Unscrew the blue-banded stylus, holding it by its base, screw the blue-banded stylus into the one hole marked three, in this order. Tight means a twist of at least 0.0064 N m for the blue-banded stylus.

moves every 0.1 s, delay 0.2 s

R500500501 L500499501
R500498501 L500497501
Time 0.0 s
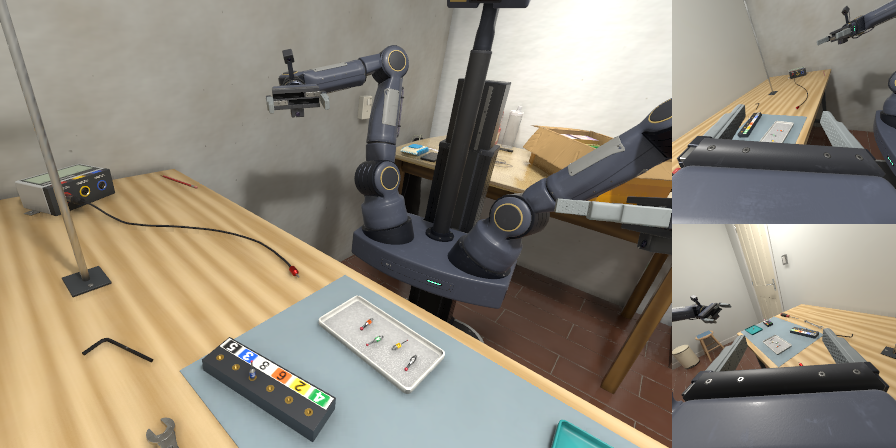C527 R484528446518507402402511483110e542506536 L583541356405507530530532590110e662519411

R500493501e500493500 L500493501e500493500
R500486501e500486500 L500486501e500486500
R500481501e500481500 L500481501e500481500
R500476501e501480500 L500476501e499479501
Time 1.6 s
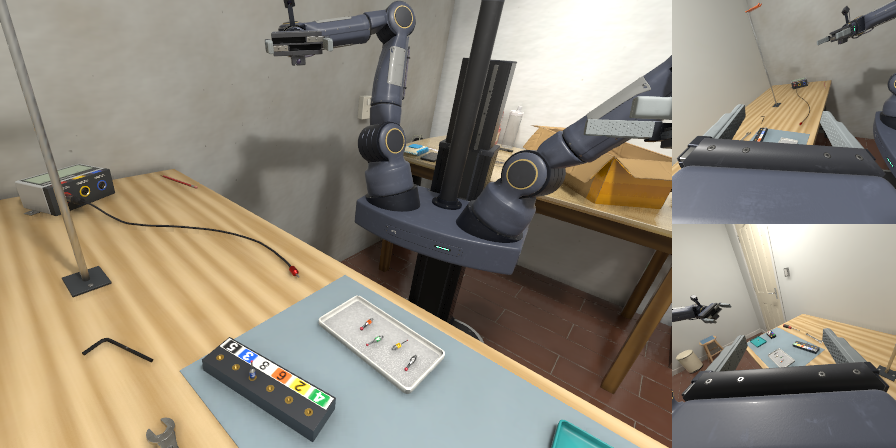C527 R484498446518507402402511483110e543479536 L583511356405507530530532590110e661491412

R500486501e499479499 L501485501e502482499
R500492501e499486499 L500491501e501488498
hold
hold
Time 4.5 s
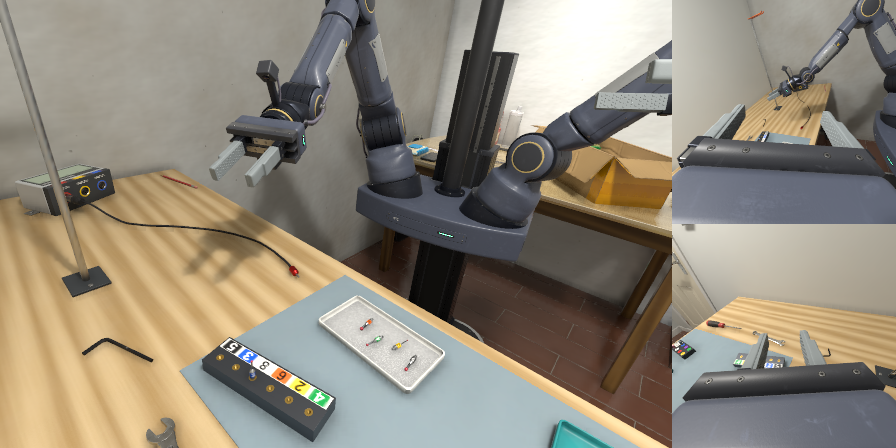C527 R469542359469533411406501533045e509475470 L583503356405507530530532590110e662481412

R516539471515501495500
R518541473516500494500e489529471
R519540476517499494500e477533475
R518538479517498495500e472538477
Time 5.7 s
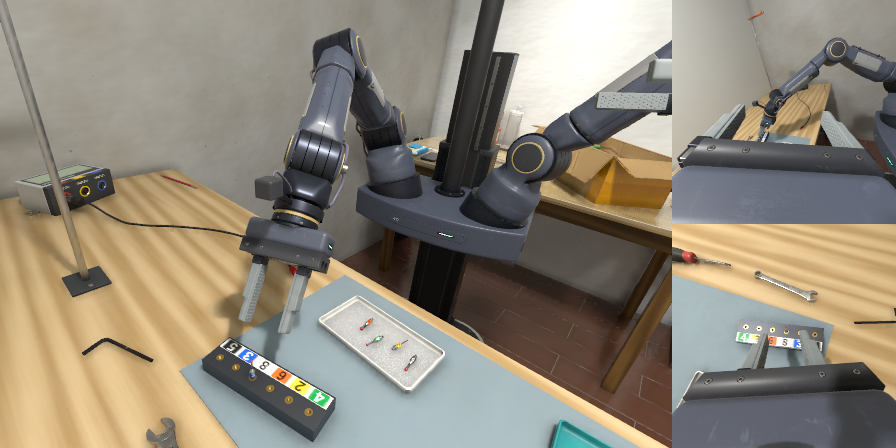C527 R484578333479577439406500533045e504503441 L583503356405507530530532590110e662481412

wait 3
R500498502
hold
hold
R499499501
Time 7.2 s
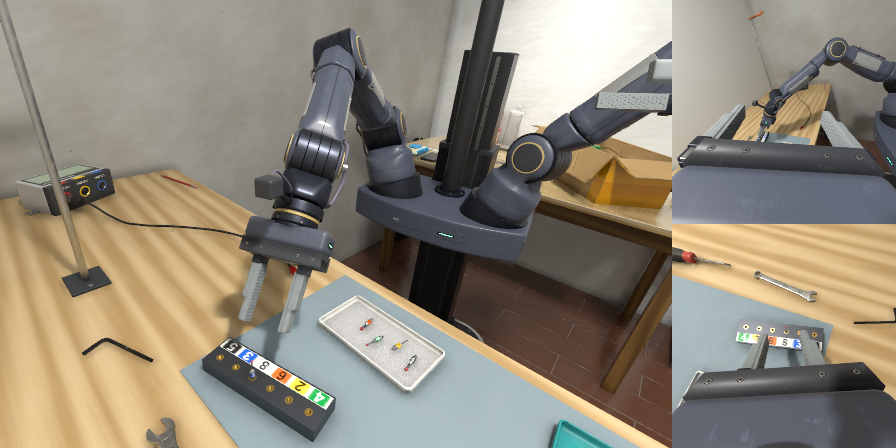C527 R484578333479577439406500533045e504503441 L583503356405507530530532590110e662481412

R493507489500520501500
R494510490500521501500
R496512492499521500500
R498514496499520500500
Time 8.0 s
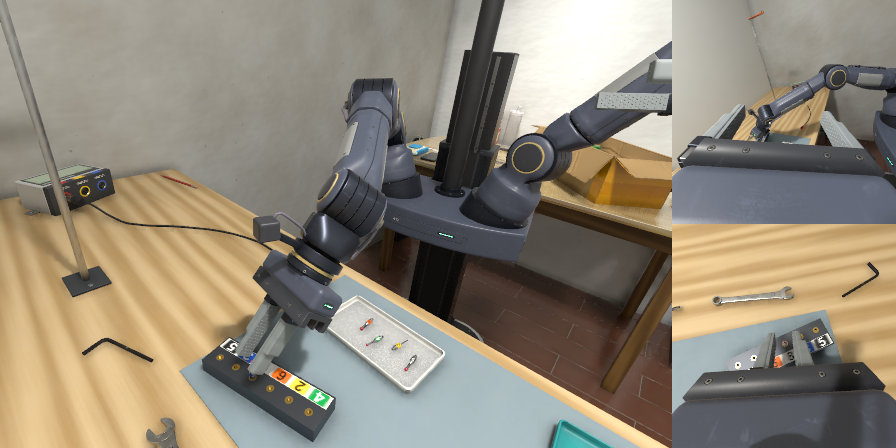C527 R480588326449577461439500580024e522523424 L583503356405507530530532590110e662481412

R499503502
R500500502
R500500502
hold
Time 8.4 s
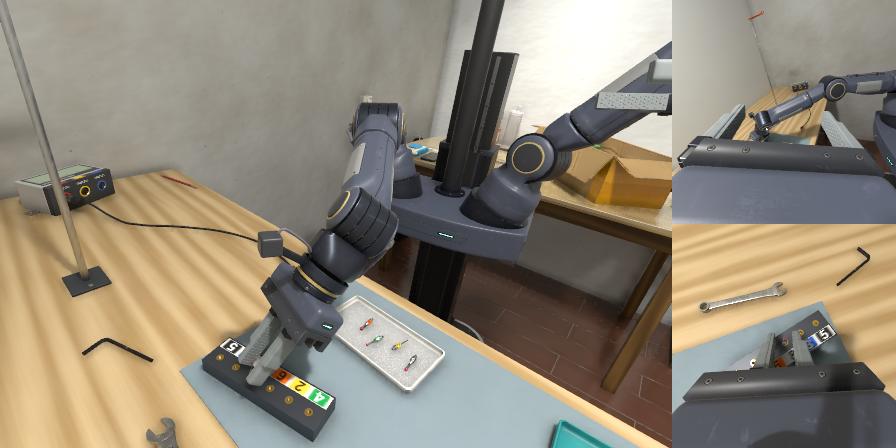C527 R480591326445577467449500586024e524531422 L583503356405507530530532590110e662481412

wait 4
R500499503
hold
hold
hold
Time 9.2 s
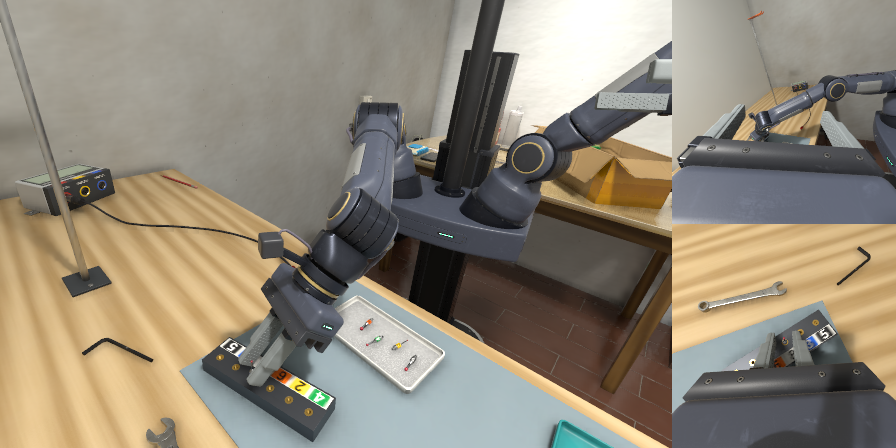C527 R480591327445577467449500586024e524530422 L583503356405507530530532590110e662481412

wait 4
R500500502499500500496
hold
hold
R499498501500500500496
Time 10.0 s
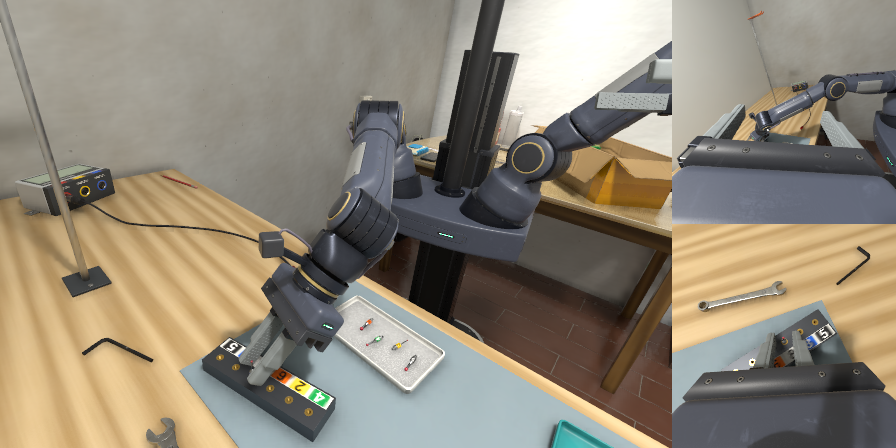C527 R480592327445576467448500586022e524530422 L583503356405507530530532590110e662481412

hold
R500500502500500500496
hold
R500499502500500500497
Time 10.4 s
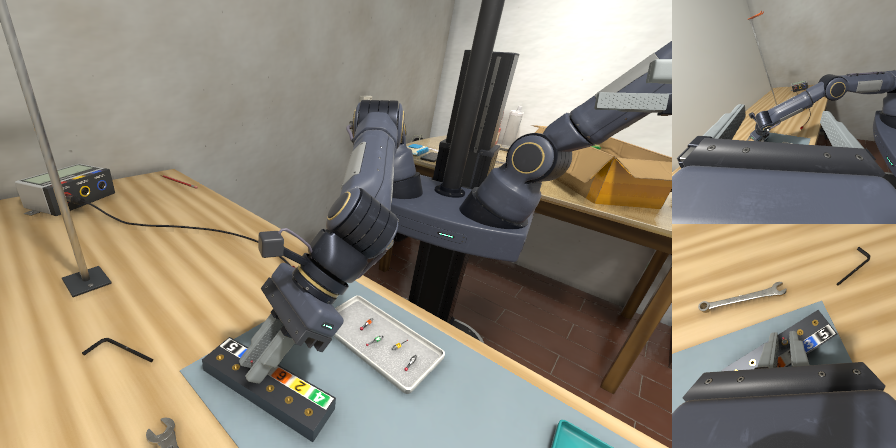C527 R480591326445576467448500586016e524530422 L583503356405507530530532590110e662481412

hold
R500499502500500500497
hold
hold
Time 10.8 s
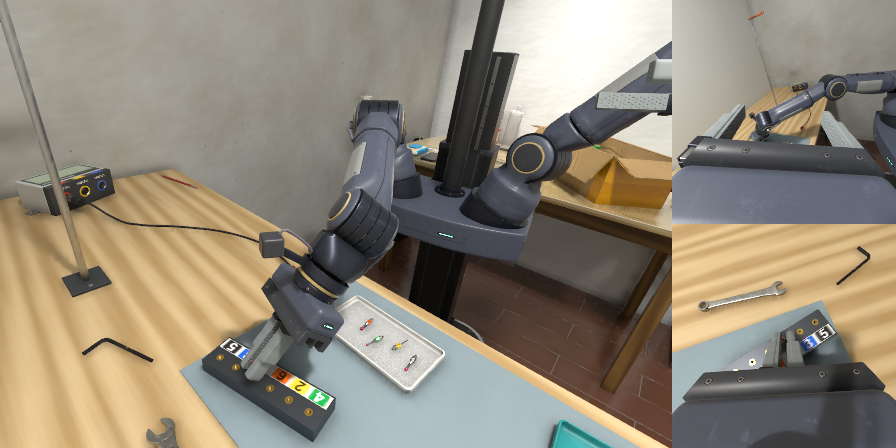C527 R480591327445576467448500586008e524530422 L583503356405507530530532590110e662481412

R499499502500499500500
R499499501500490500500
R499499501500479500506
R500499501500471499500
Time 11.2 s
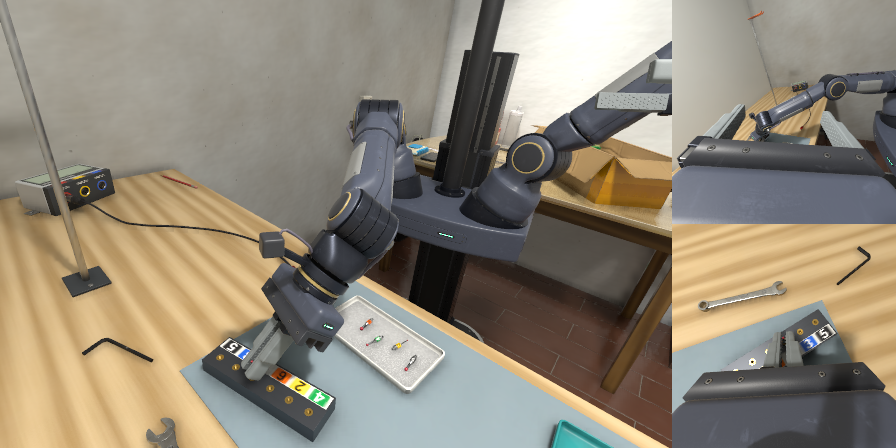C527 R480591326445576466448500585006e524530422 L583503356405507530530532590110e662481412

R500500501500466500500
R501500502500465500500
R501500502501465500500
R501500502501465501500
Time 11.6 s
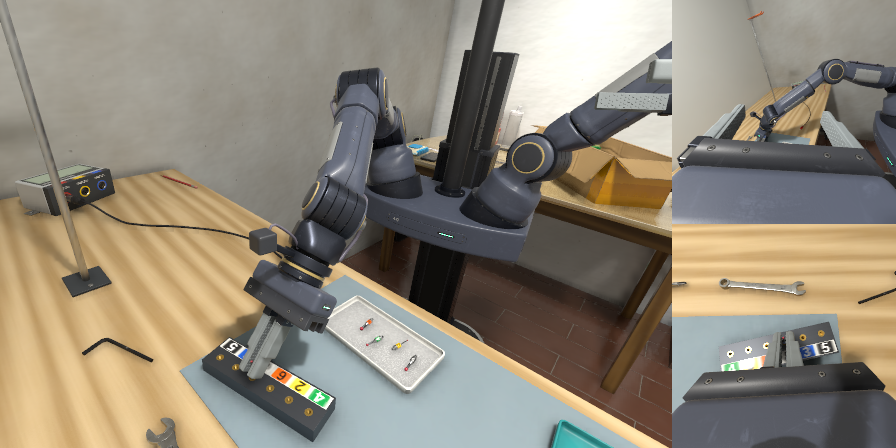C527 R480592326463576447418500557006e513516429 L583503356405507530530532590110e662481412

R501500501500465500500
R501499501500465500500
R501499501499464500500
R501499501499468500500
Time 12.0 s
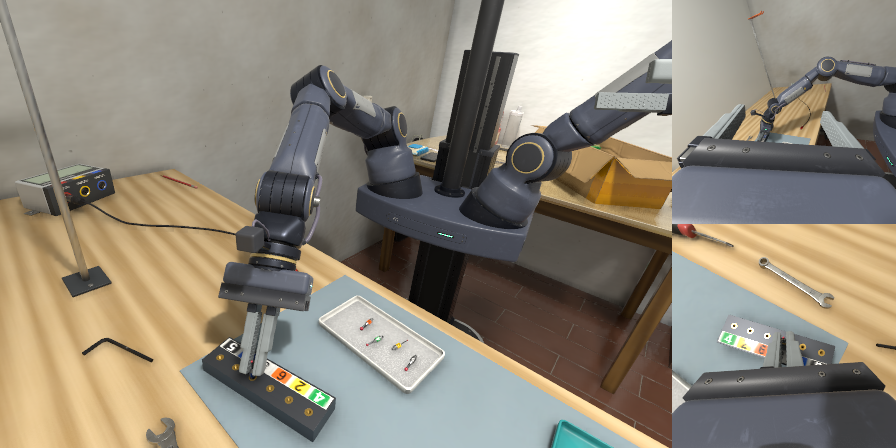C527 R481591326499577436400500502006e488527439 L583503356405507530530532590110e662481412

R501499501499475500500
R500499501499485500500
hold
hold
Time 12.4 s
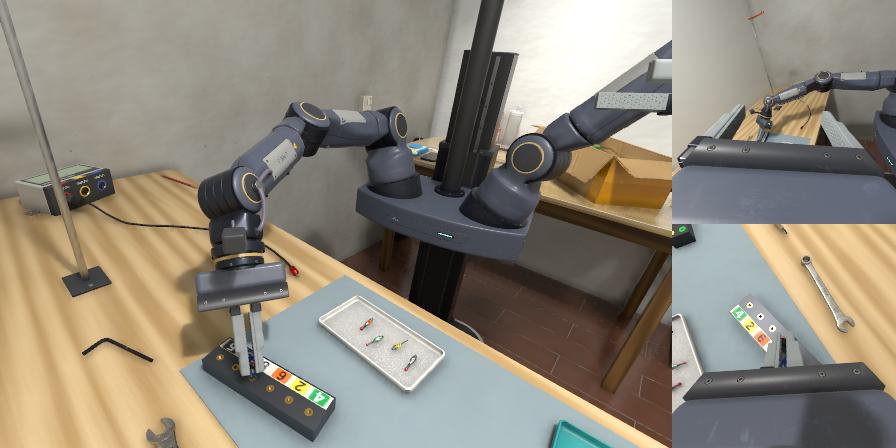C527 R481591326524577441407500462006e488539437 L583503356405507530530532590110e662481412

hold
R500499502500500500510
R500499502500500500508
hold
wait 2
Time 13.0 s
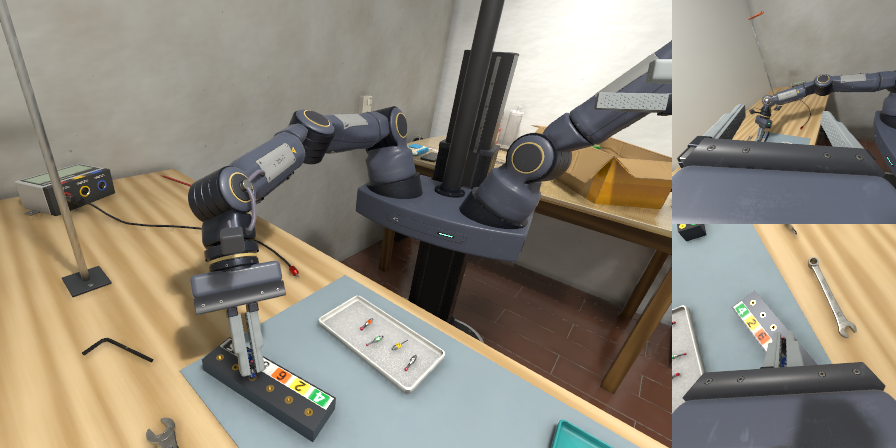C527 R481591326527576442409500458006e490541435 L583503356405507530530532590110e662481412

hold
R499499501500506500500e493498505
R499499501500516500500
R499499501500524500500
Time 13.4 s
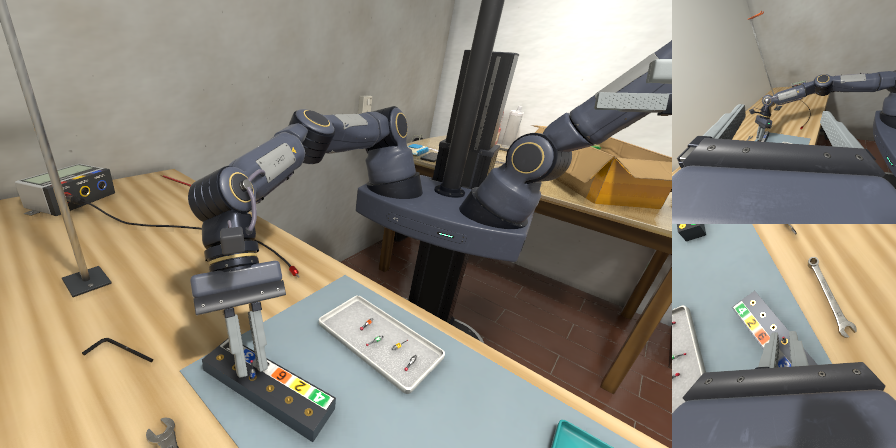C527 R481591326526577441409500459014e488540436 L583503356405507530530532590110e662481412

R500500502500530500500
R500499501500533500500
R500499502500535500500
R499499502500536500500
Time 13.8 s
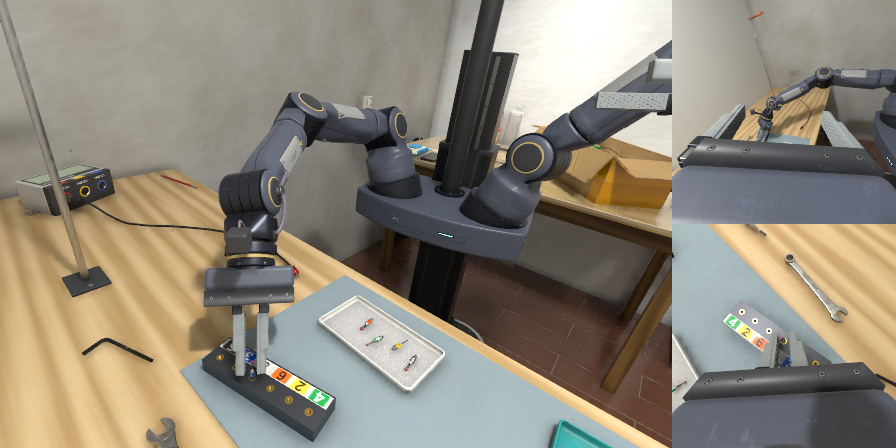C527 R481592326506577436401500490014e485531440 L583503356405507530530532590110e662481412

R498499502500537500500
R498498501500540500500
R498498501499543500500e554515474
R499498502499537500500
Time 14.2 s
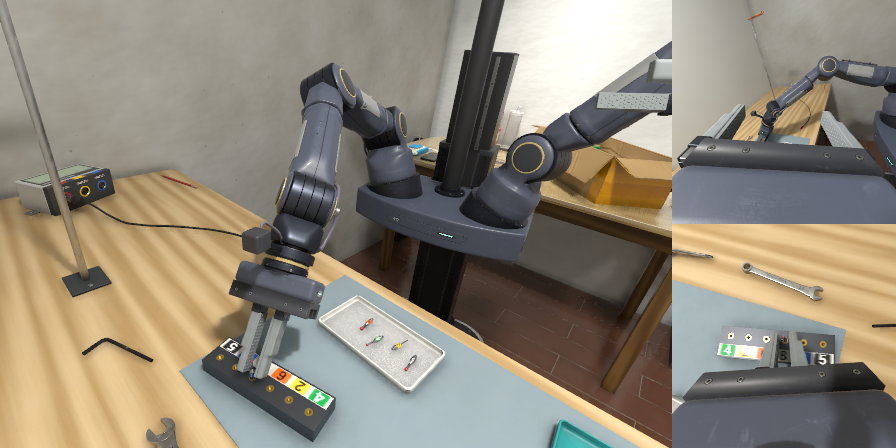C527 R480592326469577444413500549014e507518431 L583503356405507530530532590110e662481412

R500499502500531500500
R500500503500521500500
R502500503500510500500
R500499503500503500496
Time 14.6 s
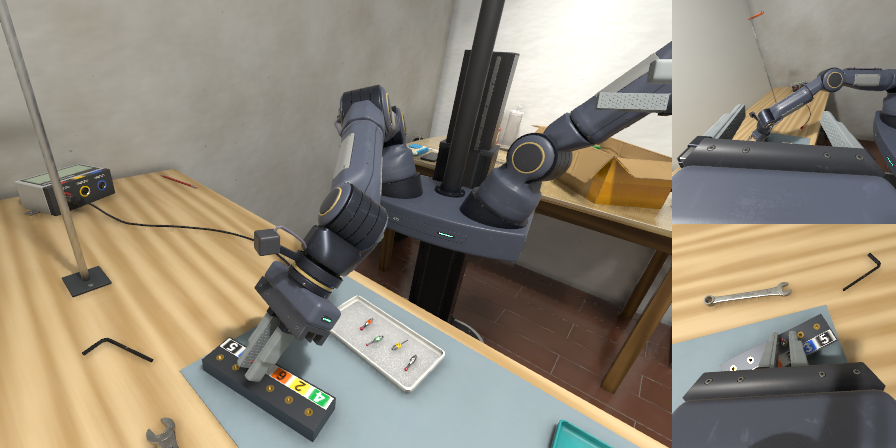C527 R480591326447576464444500583014e519528424 L583503356405507530530532590110e662481412

R500500502
hold
hold
R500499502500500500497
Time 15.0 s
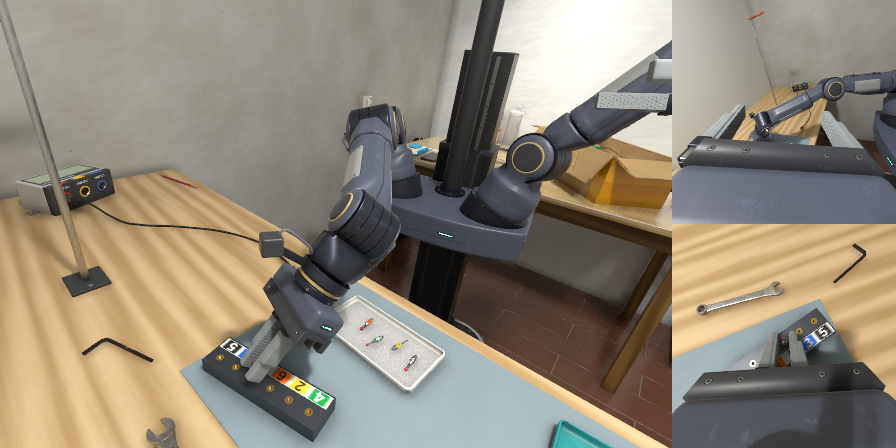C527 R480591327444577469452500588014e522533422 L583503356405507530530532590110e662481412

hold
R500499502500500500497
hold
R500499501500494500500
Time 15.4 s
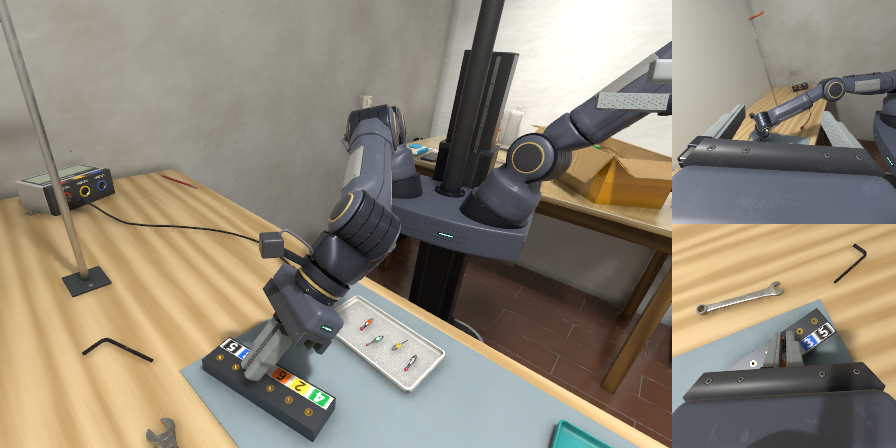C527 R480591326444577469452500588007e522533422 L583503356405507530530532590110e662481412

R500499501500483500506
R500499501500474500500
R500499501500468500500
R500500502501465500500
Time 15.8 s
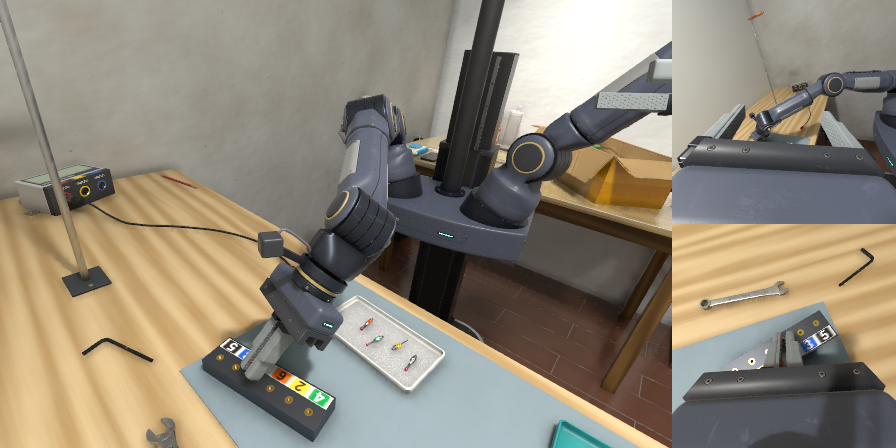C527 R480591326450576460438500578006e515522426 L583503356405507530530532590110e662481412

R501500502501464500500
R501500502500464500500
R501500502500464500500
R501500501500464501500
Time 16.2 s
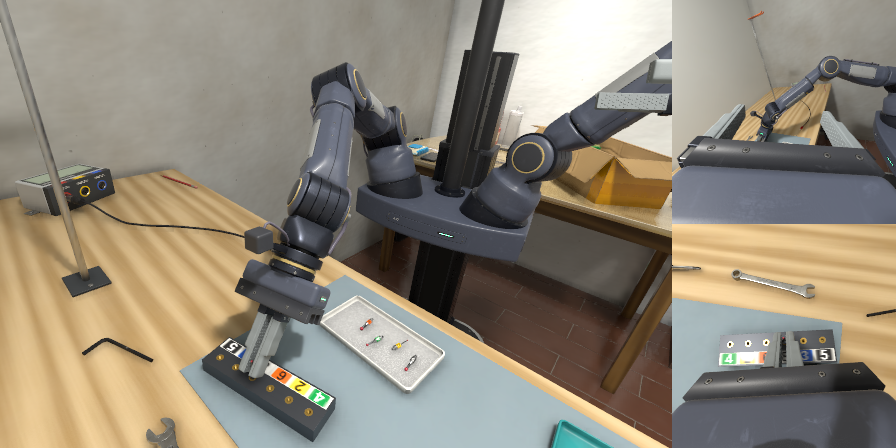C527 R481591326473577442409500542006e502518433 L583503356405507530530532590110e662481412

R501499501500464501500
R501499501500466500500
R500499501499470500500
R500499501499479500500
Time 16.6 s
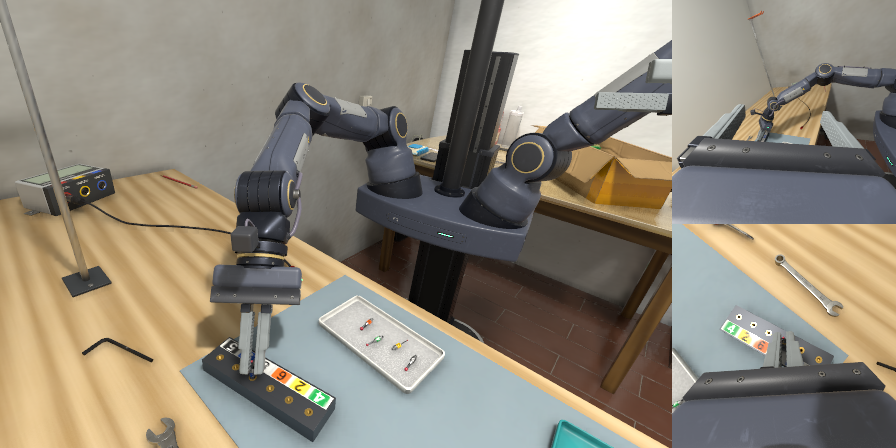C527 R481591326507577436401499489006e485531440 L583503356405507530530532590110e662481412

R500500501
R500500501500498500500
hold
hold
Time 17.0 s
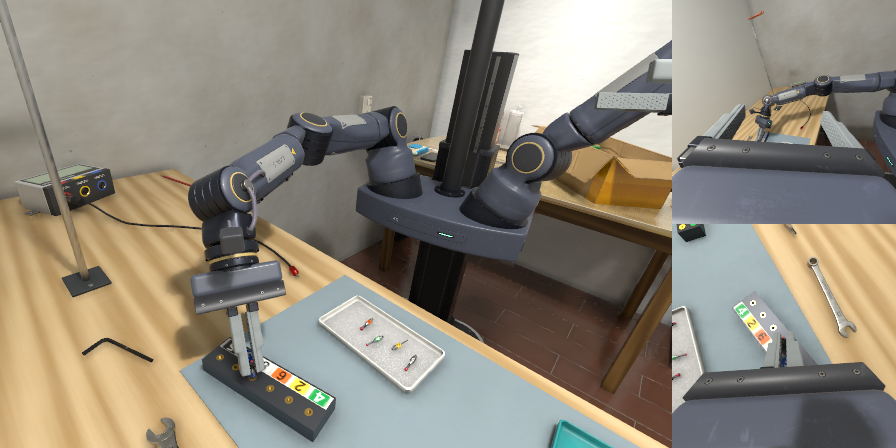C527 R481591326527577442409500458006e489542436 L583503356405507530530532590110e662481412

R500500502
hold
hold
R500500502500500500510
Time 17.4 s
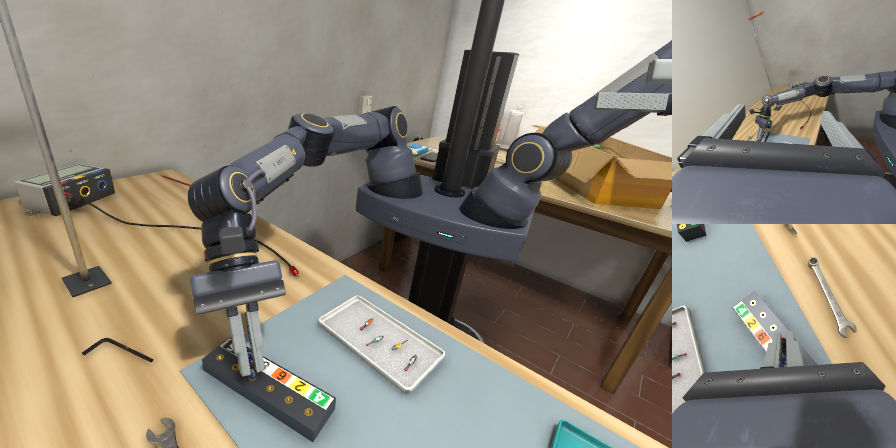C527 R481591326527577442409500458006e489542435 L583503356405507530530532590110e662481412

R500500502500500500508
hold
hold
R500499501
hold
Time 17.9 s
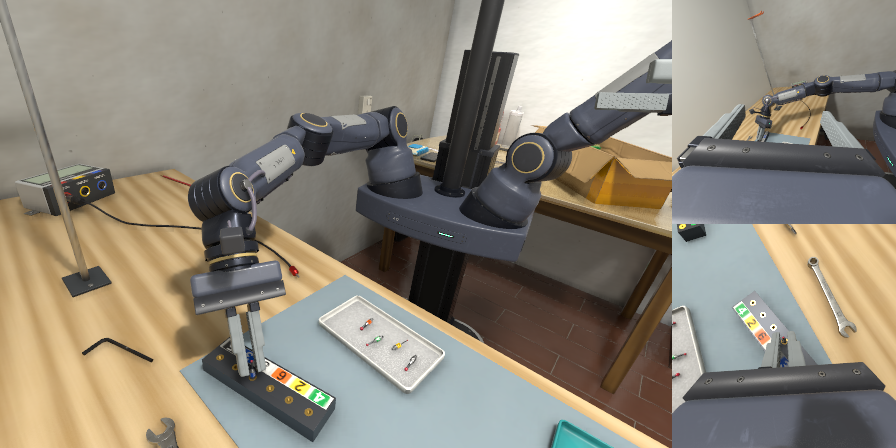C527 R481591326527577442409500458015e489542435 L583503356405507530530532590110e662481412

R500498501500506500500
R499498501500516500500e485480513
R499498502500524500500
R499500502500529500500
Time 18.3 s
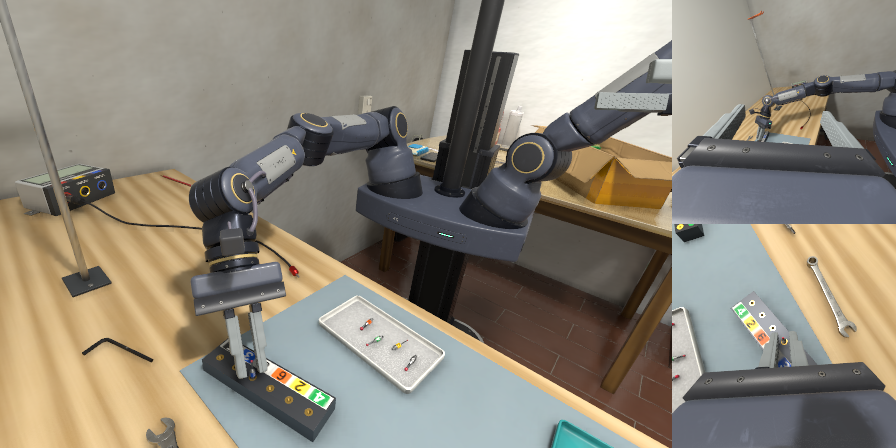C527 R481591326525577441408500461014e488541436 L583503356405507530530532590110e662481412

R500500501500533500500
R500499501500536500500
R499498502499536500500
R498499502499536500500e549481480
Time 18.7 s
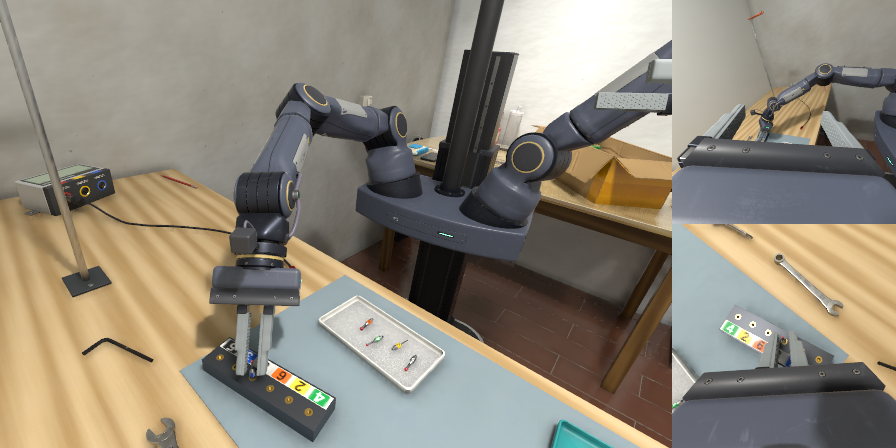C527 R481592326498577436400500503014e488527439 L583503356405507530530532590110e662481412

R498499502500540500500
R498498502500542500500
R500498502500538500500
R500499502500530500500
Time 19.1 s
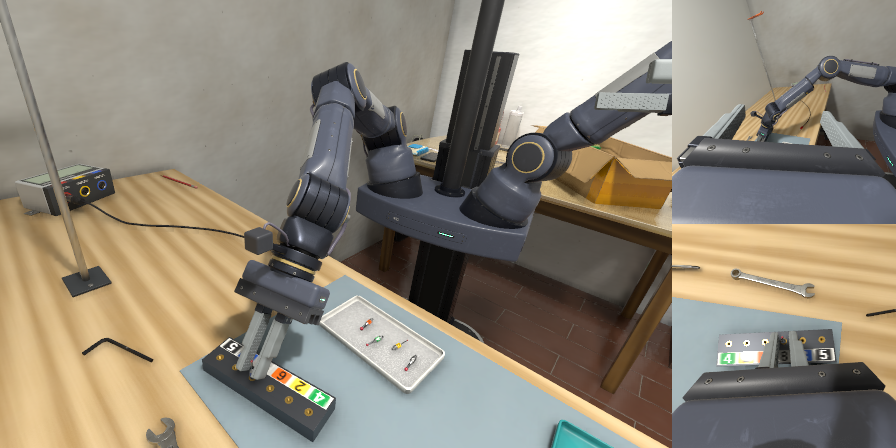C527 R480592326465577446416500555014e507518431 L583503356405507530530532590110e662481412

R500500502500522500500
R501500503
R500499503500502500496
hold
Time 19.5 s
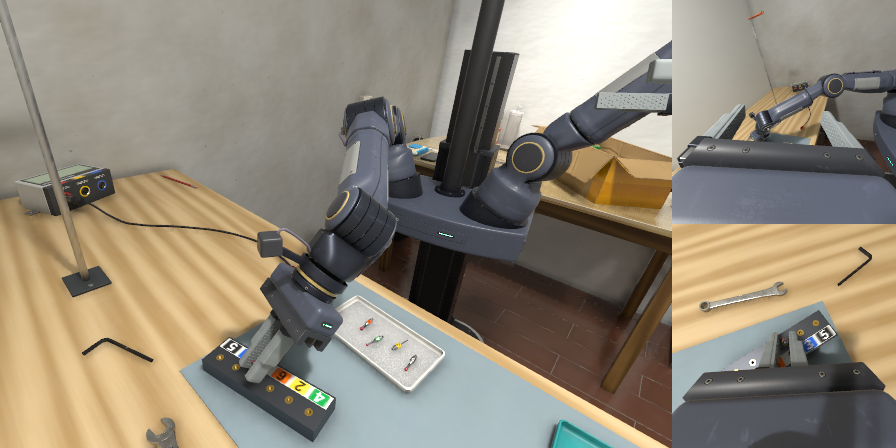C527 R480591326444577468450500587014e521532422 L583503356405507530530532590110e662481412

hold
hold
hold
R500499502500500500497
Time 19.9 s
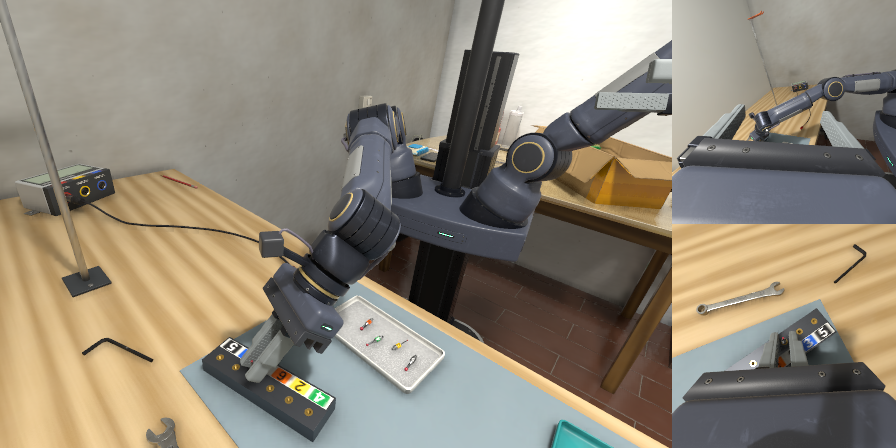C527 R480591327444577469452500588014e522533422 L583503356405507530530532590110e662481412

hold
R500499502500500500497
hold
hold
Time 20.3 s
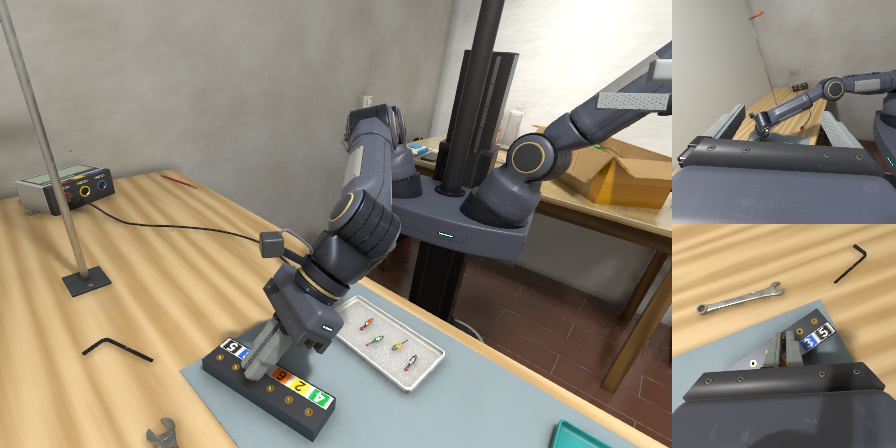C527 R480591326444576469452500588007e522533422 L583503356405507530530532590110e662481412

R500499501500494500506
R500499501500484500500
R500500501500474500500
R500500501500468500500e469469518
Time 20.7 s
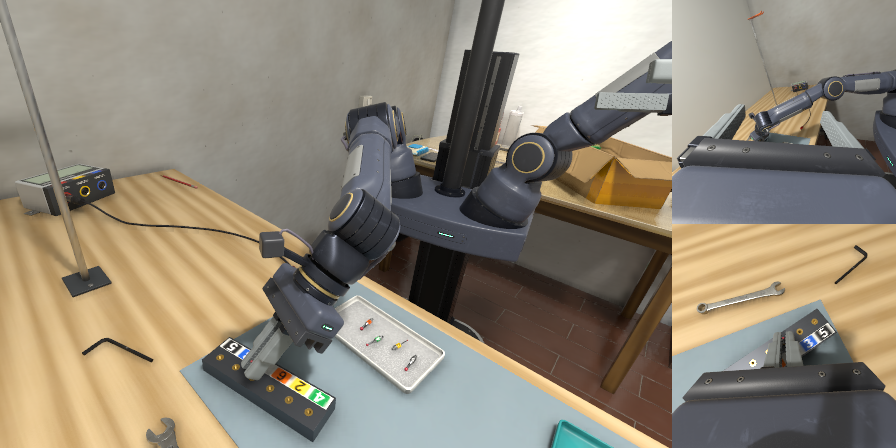C527 R480591326446576465446500584006e518527424 L583503356405507530530532590110e662481412

R500500501500465500500
R501500502501464500500
R501500502501464500500
R501500502500463500500
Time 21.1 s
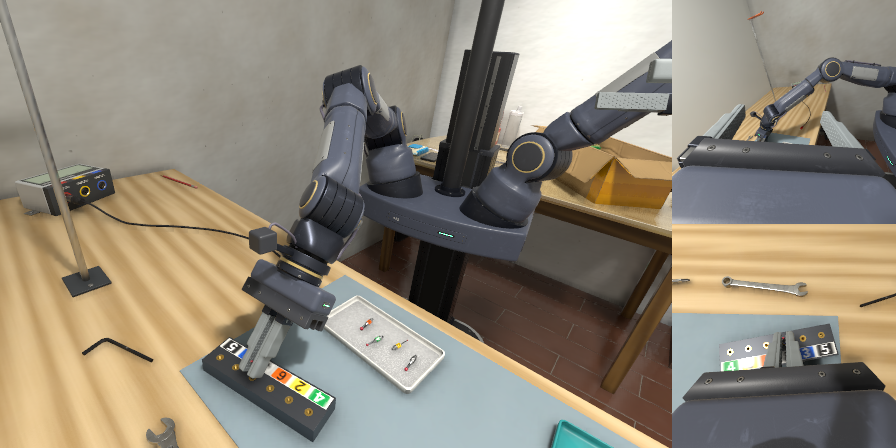C527 R480591326465576445416500554006e507517431 L583503356405507530530532590110e662481412

R501500501500464500500
R501500501500464500500
R501499501500465500500
R500499501499470500500
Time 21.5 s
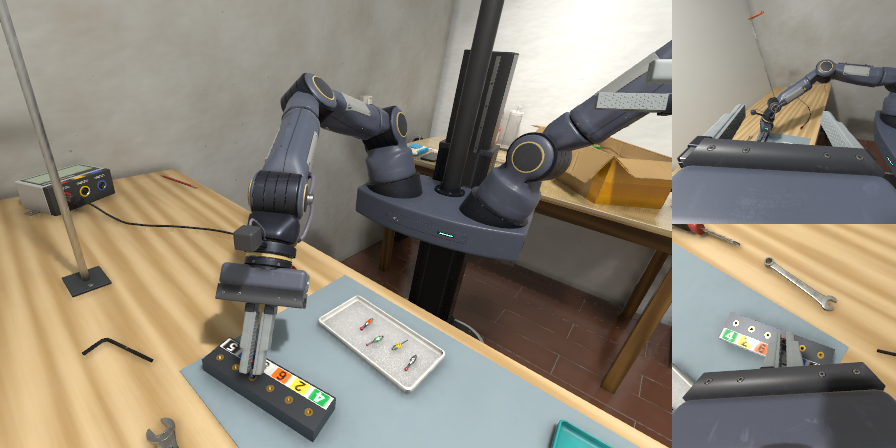C527 R481591326498577436400500503006e488526440 L583503356405507530530532590110e662481412

R500500501499479500500
R500500501499491501500
hold
hold
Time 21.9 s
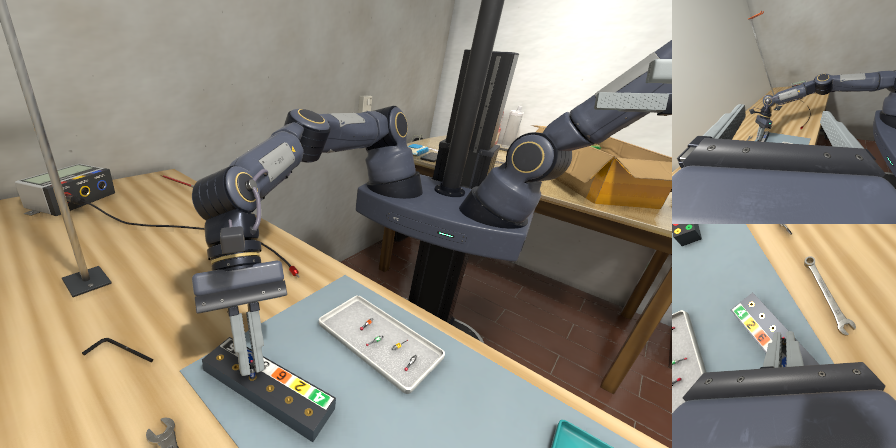C527 R481591326526576441409501459006e489541436 L583503356405507530530532590110e662481412

R500500502
hold
hold
R500500502500500500510
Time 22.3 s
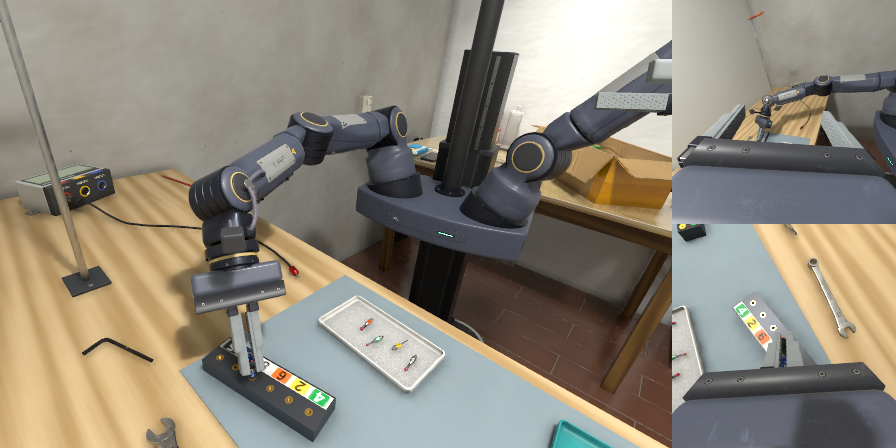C527 R481591326527576441409499458006e489542436 L583503356405507530530532590110e662481412

R500500502500500500508
hold
hold
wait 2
R500498501500506500500
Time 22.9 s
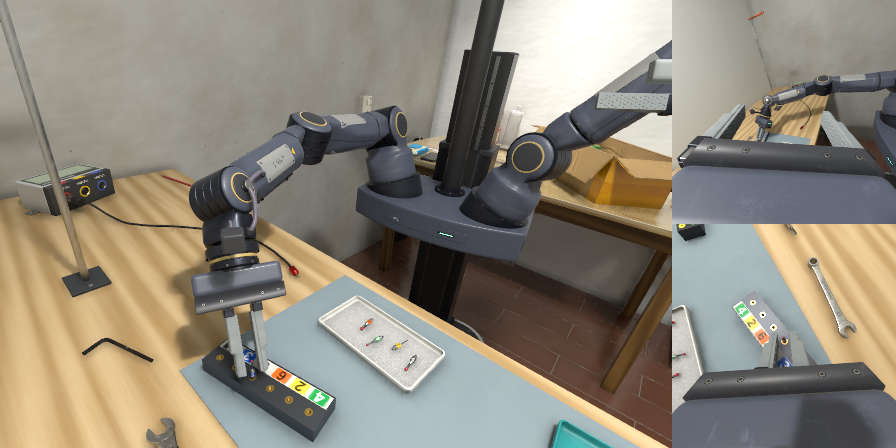C527 R481591326527576441409499458016e489542436 L583503356405507530530532590110e662481412

R499498500500516500500
R499499501500524500500
R499499502500529500500e501465506
R500499502500534500500
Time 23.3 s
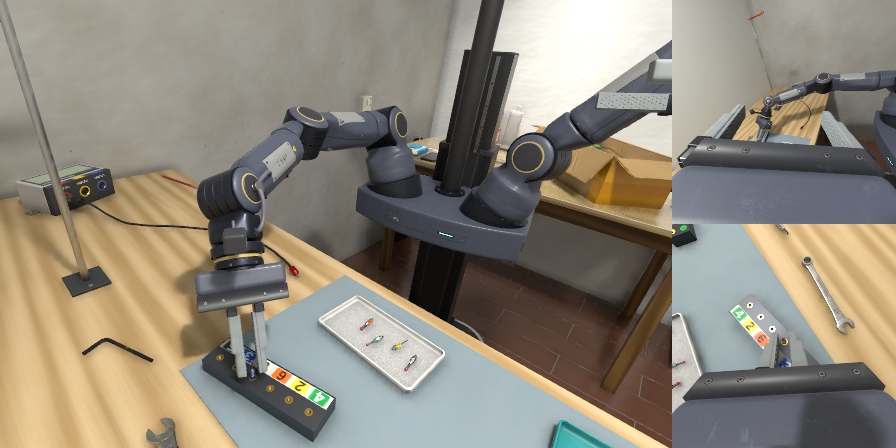C527 R481591326520577439405499469014e486538438 L583503356405507530530532590110e662481412

R499499502500535499500
R499499502500536499500
R498499501500537500500
R498499501500540500500
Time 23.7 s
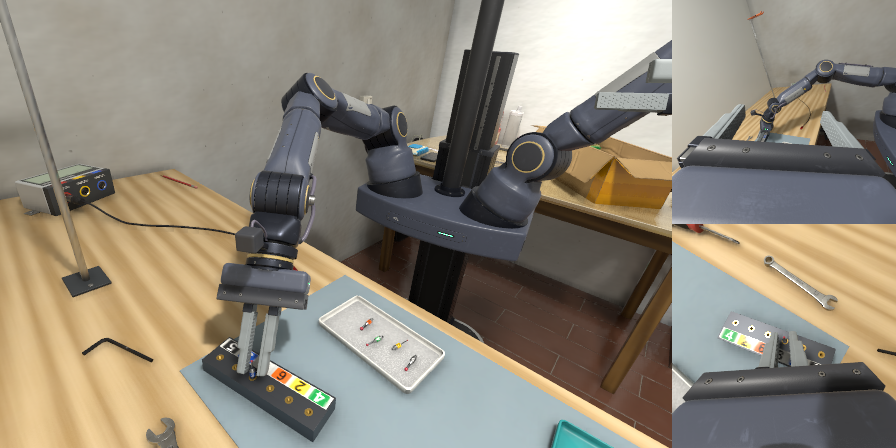C527 R481592326490577437401500516014e491522438 L583503356405507530530532590110e662481412

R498498502500542500500
R499498502499538501500
R500499502500531501500
R501500503500521500500
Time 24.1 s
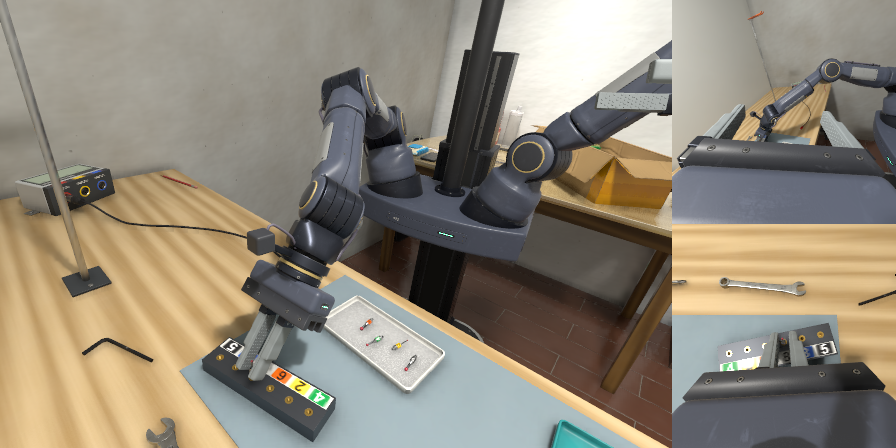C527 R480591326457577453426500568014e512520428 L583503356405507530530532590110e662481412

hold
R500499503500502500496
hold
hold
